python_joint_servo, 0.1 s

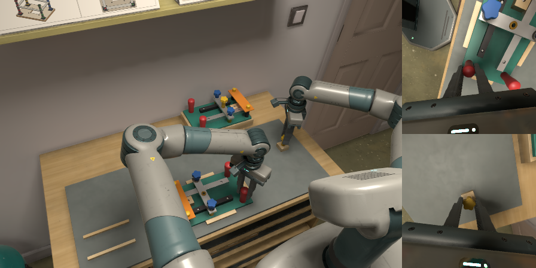R joints 89 55 -97 94 -91 82 -22, 623 -390 73, 0 0 -100, 87 -49 0, 32. L joints 94 3 -103 106 -89 77 -140, 459 -101 74, 0 0 -100, 89 46 0, 29. Torso joints 673. Base. Camera -33 321 1014, 62 -30 -72, -41 -91 3
right.servo_j([1.559, 0.964, -1.698, 1.645, -1.589, 1.435, -0.380])
right.gripper.move(0.032)
left.servo_j([1.645, 0.044, -1.798, 1.856, -1.560, 1.336, -2.437])
left.gripper.move(0.029)
torso.move(0.673)
base.move(0.000, 0.000, 0.000)

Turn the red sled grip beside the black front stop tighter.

right.servo_j([1.587, 0.968, -1.685, 1.655, -1.570, 1.470, -0.385])
right.gripper.move(0.026)
left.servo_j([1.649, 0.044, -1.795, 1.858, -1.556, 1.339, -2.453])
left.gripper.move(0.044)
